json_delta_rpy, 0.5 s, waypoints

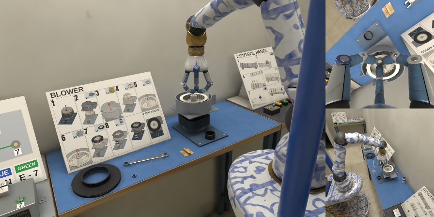R 471 114 1019, -1 2 -100, 83 56 0, 16, tips 0 -17 132, 14 8 132, -13 7 132. Base. Camera -359 518 1351, 88 -28 -39, -33 -94 -7

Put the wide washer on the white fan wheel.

{"arm": {"position": {"x": 67.4, "y": -18.4, "z": -16.6}, "rotation": {"roll": -0.5, "pitch": -0.3, "yaw": 5.4}, "grip": 0.01, "thumb": {"thumb_x": 0.0, "thumb_y": 2.4, "thumb_z": -1.1}, "index": {"index_x": -3.5, "index_y": -1.8, "index_z": -2.3}, "middle": {"middle_x": 2.9, "middle_y": -1.8, "middle_z": -1.9}}, "base": {"forward": 0.3, "left": 0.3, "turn_left": 0.0}}
